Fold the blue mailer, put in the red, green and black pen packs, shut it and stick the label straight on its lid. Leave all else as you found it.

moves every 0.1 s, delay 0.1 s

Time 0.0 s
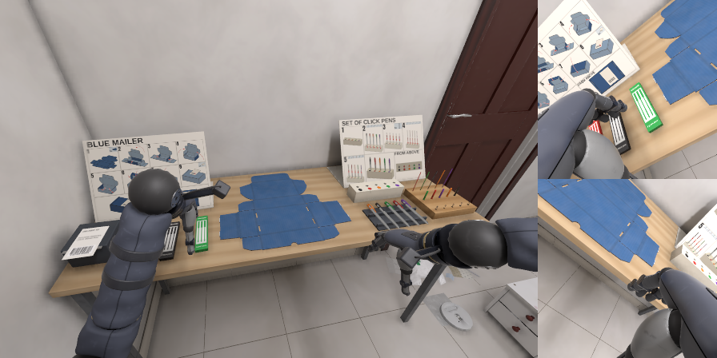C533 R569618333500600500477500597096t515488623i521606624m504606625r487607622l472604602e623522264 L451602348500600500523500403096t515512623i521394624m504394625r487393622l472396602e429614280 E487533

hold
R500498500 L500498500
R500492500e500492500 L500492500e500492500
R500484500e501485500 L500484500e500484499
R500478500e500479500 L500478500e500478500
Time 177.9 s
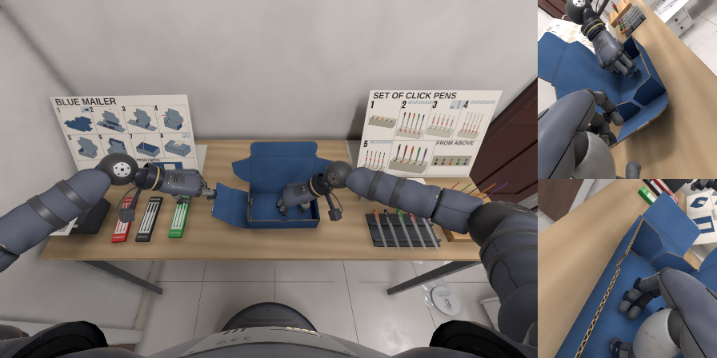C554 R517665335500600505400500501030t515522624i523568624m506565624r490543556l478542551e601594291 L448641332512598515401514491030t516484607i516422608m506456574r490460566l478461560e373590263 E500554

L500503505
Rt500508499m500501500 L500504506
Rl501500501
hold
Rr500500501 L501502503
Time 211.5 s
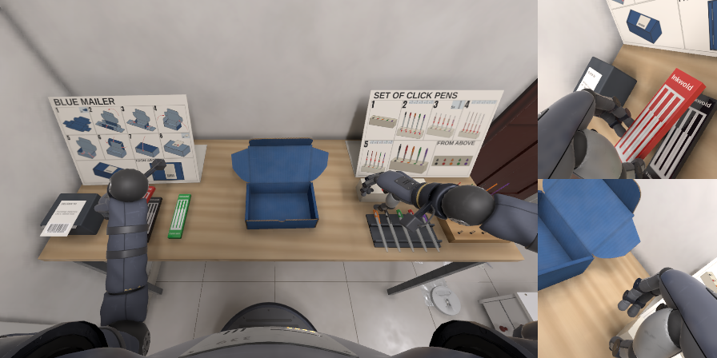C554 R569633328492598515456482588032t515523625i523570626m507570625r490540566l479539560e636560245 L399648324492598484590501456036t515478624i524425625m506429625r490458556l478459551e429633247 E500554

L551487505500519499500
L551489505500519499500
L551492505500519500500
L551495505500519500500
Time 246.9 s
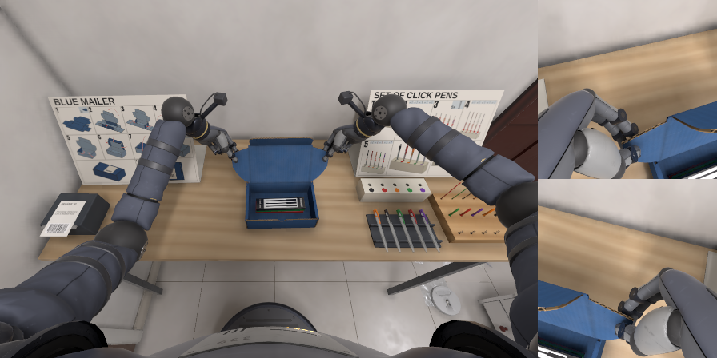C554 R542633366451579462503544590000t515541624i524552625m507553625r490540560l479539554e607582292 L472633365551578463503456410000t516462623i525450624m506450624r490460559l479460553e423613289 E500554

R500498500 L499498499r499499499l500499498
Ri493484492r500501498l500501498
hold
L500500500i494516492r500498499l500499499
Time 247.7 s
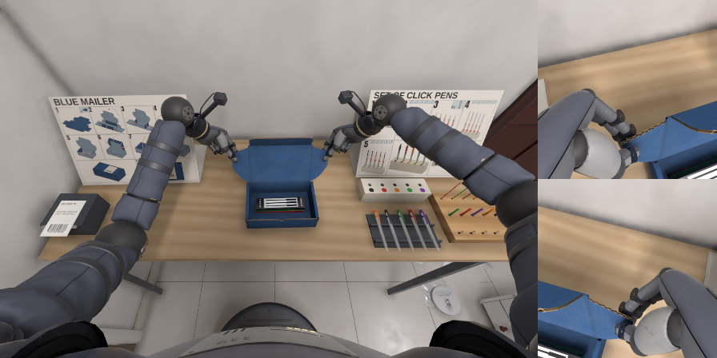C554 R542633366451579463502544590000t515541624i523552625m507553625r490543556l478541551e607582292 L472633365551578463503456410000t515462623i522450625m506450624r490457556l478458551e423613289 E500554

R499497493500513494500 L500497493500486507500
R499496493501515493500 L501496492500484508500
R499497493500515493500 L502496492500484508500
R497497493500515492500 L503497493499485508500
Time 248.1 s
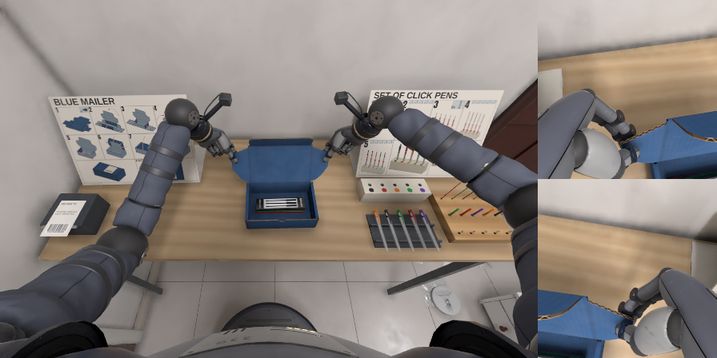C554 R542632364452583471521543588000t515541624i523552625m507553625r490543556l478542551e609581291 L472632363550582473522457412000t515462623i522450624m506449624r490457556l478458550e423615287 E500554

R496497493500515492500 L504497494499484508500
R495497493500516492500e496496507 L504497494500484508500e501497504
R494496493499516493500i496484492m498482489 L505497493500484508500t506470485m498517490e499495506
R492496493500516493500 L506497493500484507500e507497505
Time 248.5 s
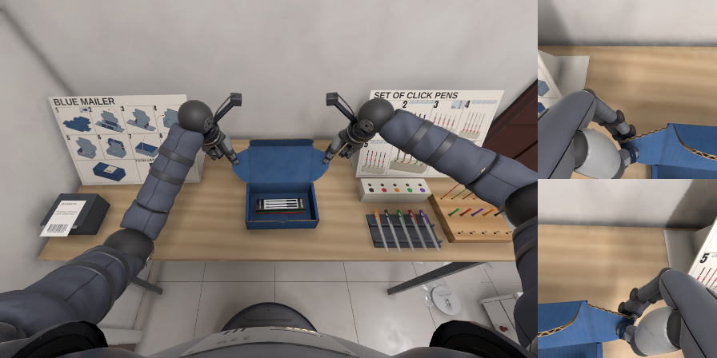C554 R542631361456588482545539580000t514541623i523551625m507554625r490543556l478542551e609580292 L472631361545588484547461421000t514461623i522451624m506448624r490457556l478458550e425615286 E500554

R492497494500516492500 L507497494499484507500e518501504
R492497494500516492500 L509497494499485508500e521501505
R492497495500514493500 L509497495499486507500
R492498496500511495500 L507498496500489505500
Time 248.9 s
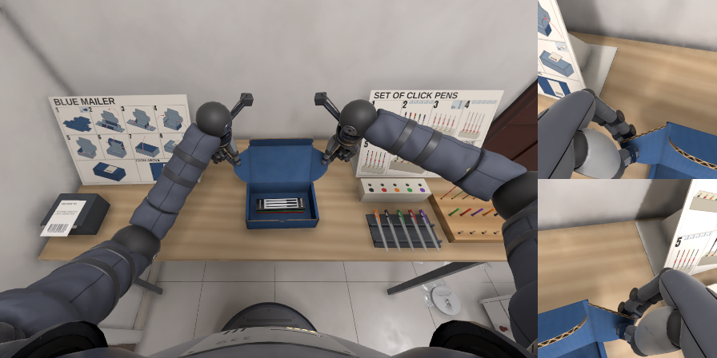C554 R541630360464593492567532567000t514541623i524551625m506554625r490543556l478542551e605580296 L474630358537593493568468435000t514461623i522451624m506449624r490457556l478458550e430615288 E500554

R493499496500508496500 L510496498501493504500e500489512
R493498496499507496500 L513494500501495503500e470465530
R495499498499504498500t504520491i497489495m499489494 L502500498499495502500t503481492i498511495m499510494e453452534
R497501501499497502500t500504499i499497499m500499499 L492505499497500499500t499496499i500503499m500501500e462467517
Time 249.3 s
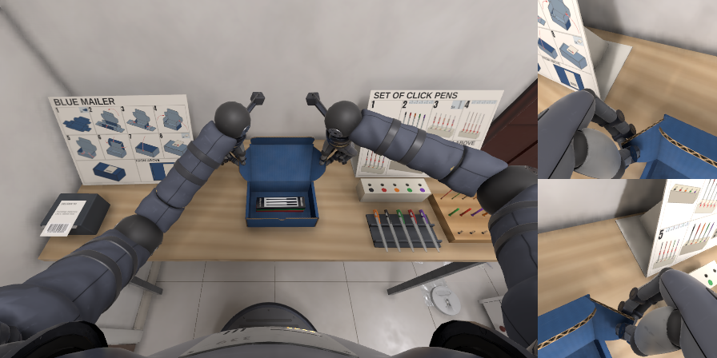C554 R539629358470595497579526556000t515541624i524552625m506553625r490543556l478542551e600580299 L478628358531595500578474444000t516462623i522449625m506451624r490457556l478458550e427609295 E500554

R500501502499491505500t499499500i500501500m500502500 L492503501498508496500t499501500i500499500m500497501e477488501
R503501502500489506500t499498500i500502500m501503500 L496501502499512494500t499502500i500498500m499497501
R504501503500488506500t500497499i500503499m500504500 L497501502500512494500t499503500i500497500m500496500
R504501504500488506500t500494500i500507499m500506500r500499501l500499501 L496501504500511494500t500506500i500490501m500491500r500501501l500501501
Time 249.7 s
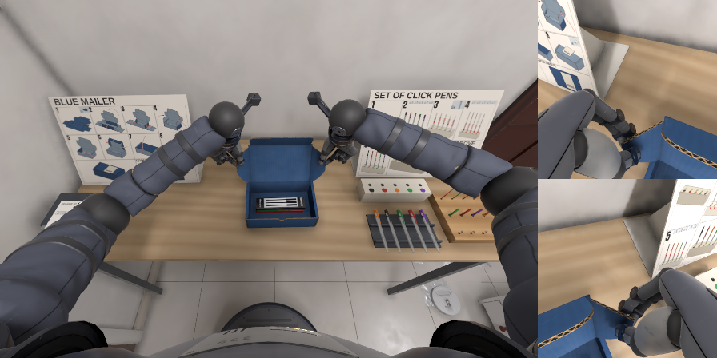C554 R539629359466594494572530562001t514539624i524555626m505556625r490543556l478542551e602580297 L475629358534594495573470439002t515464623i522448625m507447625r490457556l478458550e415601298 E500554

R508502504500488506500t500493500i500508500m500506500r500499502 L491502504500512494500t500506500i500490500m500490499r500501502
R519503505500486506500t500487501i500513501m501513500r500498506l501498505 L480502505500514493500t500511501i501486500m500485500r500502506l501502505
R525502506500484506500t501493500i500506500m501506500r500499504l501499504 L475502505501517494500t500505501i501494500m500493501r500500505l501501503
R520502506502483504500t501487500i500512500m501512500r500499503l501499506 L480502506502518497500t500511501i501488500m500489501r500501503l501501506
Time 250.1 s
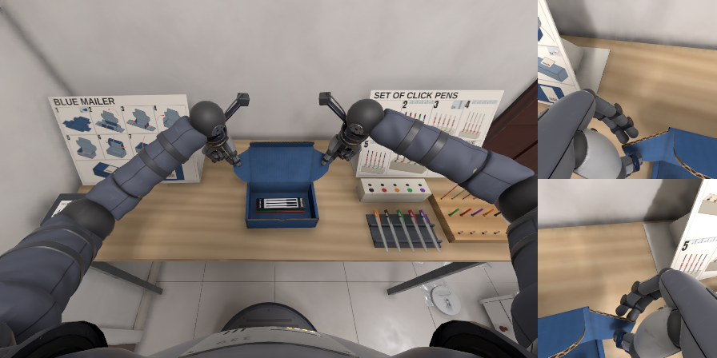C555 R543630360460590487556536575018t514531624i524563625m506564625r490542558l478540552e608579292 L471630359541590488558464427020t514471624i522437625m507436624r490458558l478459552e408600294 E500554

R510502506503482500500t501489500i500510500m500509500r500500502 L489503506503518500500t501510500i501489500m500491500r500500502
R503503506504482498500r500500502l500500504 L496502506504517502500t501508500r500500502l500501504
R500503506505482497500r500500502l500500502 L500502506505517503500r500500502l500500502
R499503505505482496500r500500502 L501502506505518504500t500501500r500500502
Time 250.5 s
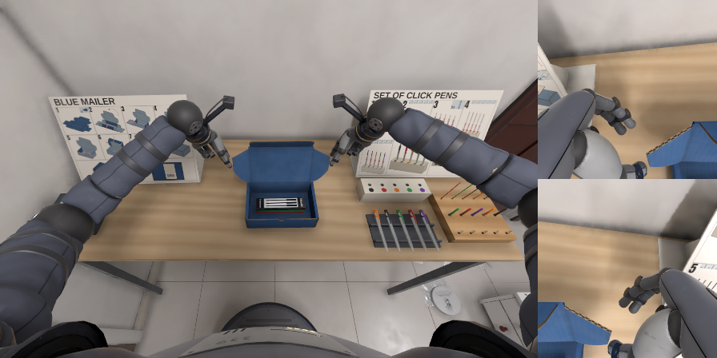C554 R548631363462590479534534588043t515518624i524576625m506577625r490541562l479539558e612578289 L465631362538590481536466413044t515482624i524424625m507424625r490459563l479461558e401598292 E500554

R499502505505482496500r500500502e500496502 L502502505505518504500r500500502
R498501505505483496500r500500502 L502502505505517504500
R499502505505483496500 L501502505505517504500r500501501
R498502505505482497500 L501502505505518504500r500501501
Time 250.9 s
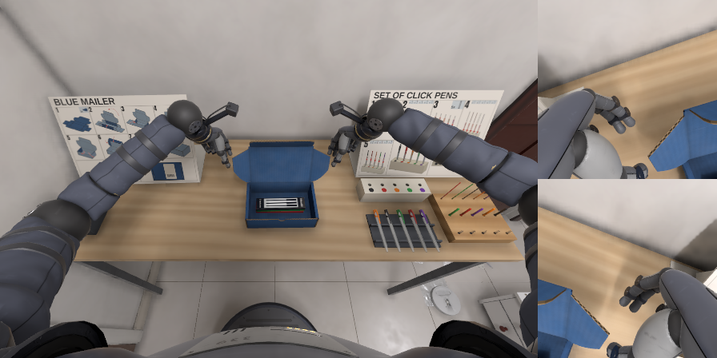C554 R548632365474594478511526596046t515516624i524577625m506578625r490541565l478539559e611577290 L466632364527594479513474404046t515483624i524423625m507423625r490459565l478460559e401597293 E500554

R498502505505482497500 L501502505505518503500e496493502
R498502505505483497500 L501502505505517503500
R499502504505483496500 L501502504505517504500
R499502504505482496500 L501503504505518504500
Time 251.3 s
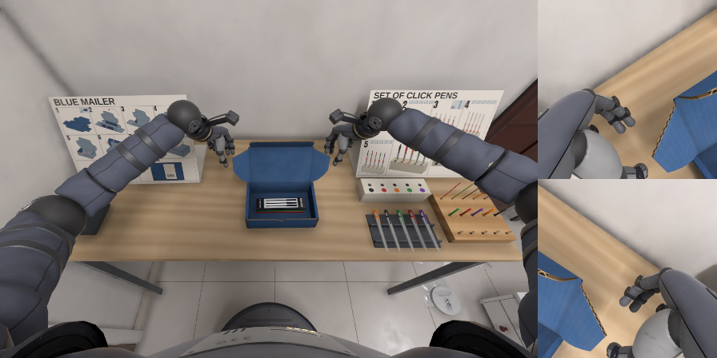C554 R548633367484596479487519597046t515516624i524577625m506578625r490541565l478539559e610577291 L466633366517597480489482402046t515483624i524423625m507423625r490460566l478460559e400594294 E500554

R499502504505482497500 L501503505505518504500
R499503505505483497500 L501502505505517504500
R499502504505485497500 L501501503504514503500
L501501502502508501500
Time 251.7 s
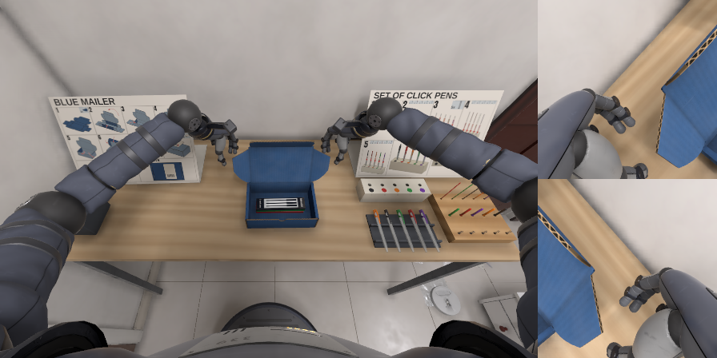C554 R548635369494598483462513592046t515516624i524577625m506578625r490541565l478539559e609578292 L466634368506599484464487407046t515483624i524423625m507423625r490460566l479460559e400593295 E500554

L500500500
R500500500500500500500
R500500500
hold
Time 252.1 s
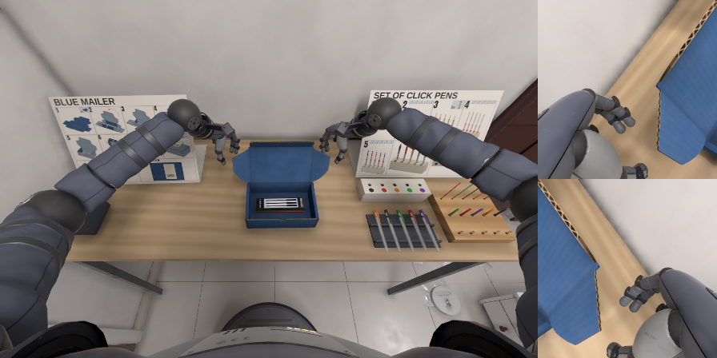C554 R548635370497599485456512589046t515516624i524577625m506578625r490541565l478539559e609578292 L466635369504599485458488410046t515483624i524423625m507423625r490460566l479460559e400593295 E500554

R497499498502500500500 L503499499502500500500
R491497494506500500500 L512496494506500500500
R487495491507500500500 L518495491508500500500
R487496493505501500500 L516496493506500500500
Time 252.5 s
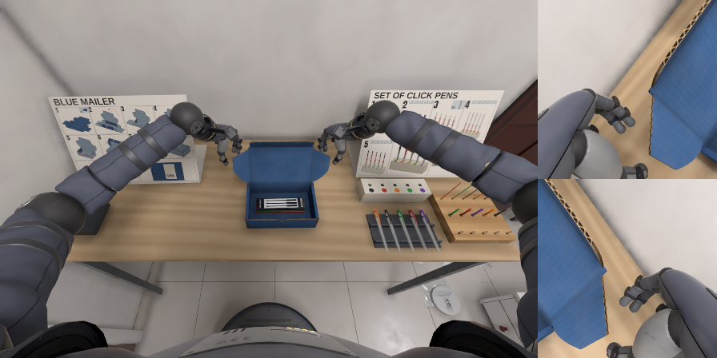C555 R546634369497600491456507589046t515516624i524577625m506578625r490541565l478539559e610578291 L469634367504600491458493410046t515483624i524423625m507423625r490460566l479460559e400593294 E500554

R488497495 L513497495
R488497491e501497501 L511497492
R488495487 L511496489
R487494486 L513495487
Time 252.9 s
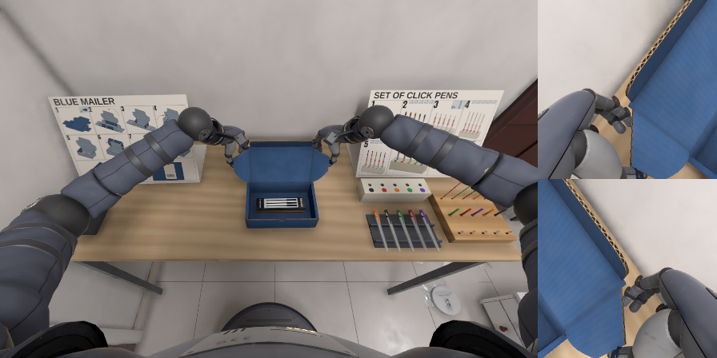C555 R541632365497600494457504590047t514516624i524577625m506578625r490541565l478539559e610578291 L474632364504600494458496409046t514484624i524423625m507423625r490460566l479460559e401595294 E500554

R485495488500499501500i500499500 L515495488500501499500t501498500i500501500
R485496492499499504500t502507500i500497500m500497500 L515496492498501497500t502492500i499503500m499503500r500500499
R487497497497499508500t502513499i499494499m500494499r500500497l501500497 L512497497497501493500t502486498i499506499m499506499r500500497l500500498
R492497501495499512500t503519497i499492498m500492498 L508497502496501488500t503482497i499508499m500508498l501500497
